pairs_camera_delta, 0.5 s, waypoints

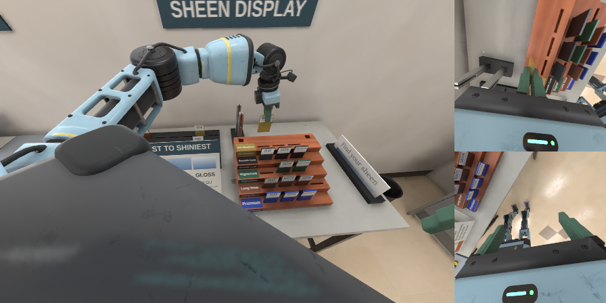R 363 135 208, 0 68 74, 84 40 -37, 110. L 157 -132 594, 16 65 74, 9 74 -67, 5. Base. Head 33 47. Camera 589, 0 -68 -73

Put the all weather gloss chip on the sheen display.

R: position x=+0 y=+1 z=+1 rotation rx=+0.1 ry=+0.5 rz=+0.3 | L: position x=+120 y=+25 z=-26 rotation rx=-0.2 ry=+0.4 rz=+0.4 grip=-5 | base forward=+0 left=+0 turn_left=+0.0
